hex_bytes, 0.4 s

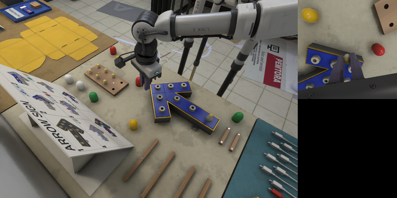R 2 447 402, 0 100 0, -59 0 81, 14. Base. Camera 548, 3 80 60, 100 -4 0

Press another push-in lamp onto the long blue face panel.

5603FF8047E8803801EFC800800800
